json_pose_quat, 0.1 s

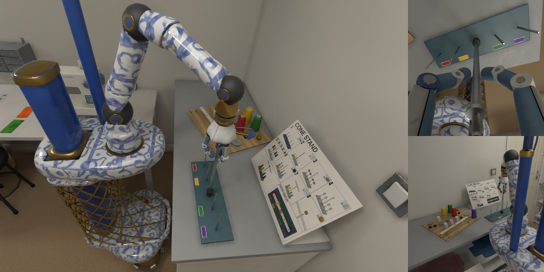R 425 -204 1106, 0 0 -100, -72 -70 0, 17, tips 0 -17 146, 15 8 146, -14 8 146. Base. Camera 286 -667 1603, 13 74 -66, 99 -10 9
{"arm": {"position": [0.425, -0.204, 1.106], "rotation": [0.002, -0.922, 0.388, 0.000], "gripper": 0.017, "thumb": [0.000, -0.017, 0.146], "index": [0.015, 0.008, 0.146], "middle": [-0.014, 0.008, 0.146]}, "base": [0.000, 0.000, 0.000]}

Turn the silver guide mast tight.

{"arm": {"position": [0.425, -0.204, 1.107], "rotation": [0.004, -0.986, 0.167, 0.000], "gripper": 0.020, "thumb": [0.000, -0.018, 0.146], "index": [0.016, 0.009, 0.147], "middle": [-0.016, 0.009, 0.147]}}
